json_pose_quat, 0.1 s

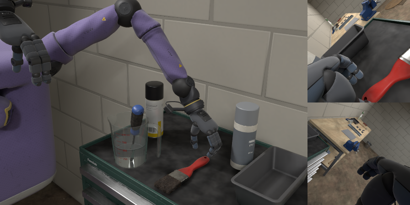R 412 41 379, 0 0 -100, 100 0 0, 83, tips 17 -11 104, 26 92 107, 7 92 107. L 516 506 54, 0 1 -100, -100 0 0, 45, tips 17 -10 106, 26 -70 107, 7 -70 107. Camera 1004 -226 557, -64 67 -37, 72 69 0
{"right": {"position": [0.412, 0.041, 0.379], "rotation": [0.000, -0.707, -0.707, 0.001], "gripper": 0.083, "thumb": [0.017, -0.011, 0.104], "index": [0.026, 0.092, 0.107], "middle": [0.007, 0.092, 0.107]}, "left": {"position": [0.516, 0.506, 0.054], "rotation": [0.004, -0.706, 0.708, 0.004], "gripper": 0.045, "thumb": [0.017, -0.010, 0.106], "index": [0.026, -0.070, 0.107], "middle": [0.007, -0.070, 0.107]}}

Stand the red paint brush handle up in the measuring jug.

{"right": {"rotation": [0.000, -0.707, -0.707, 0.000]}, "left": {"position": [0.515, 0.503, 0.028], "rotation": [0.007, -0.706, 0.708, 0.003], "gripper": 0.036, "thumb": [0.017, -0.015, 0.106], "index": [0.026, -0.065, 0.107], "middle": [0.007, -0.065, 0.107]}}
